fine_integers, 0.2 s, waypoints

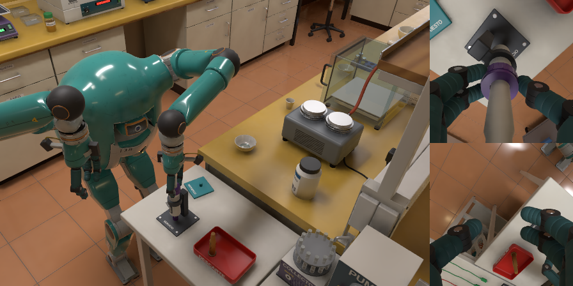R 440 -313 301, 0 0 -100, -68 73 0, 39, tips 0 -29 145, 12 28 146, -12 28 146. L 473 -82 157, -1 -1 -100, 66 -75 0, 28, tips 0 23 145, 12 -22 146, -12 -22 146. Base. Camera 1099 -540 968, -55 54 -64, 68 73 3
44029,-31309,30114,-11486,29219,56,3941,0,-2887,14535,1151,2765,14632,-1151,2761,14639,47272,-8178,15667,29334,11149,-124,2810,0,2299,14534,1152,-2216,14628,-1151,-2228,14602,0,0,0

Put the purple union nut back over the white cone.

44080,-31298,30085,-11439,29269,40,3933,0,-2898,14532,1152,2813,14634,-1151,2723,14639,47270,-8175,15367,31248,-3197,-125,1386,0,340,13830,1151,-759,14164,-1151,-487,14050,92,-38,5
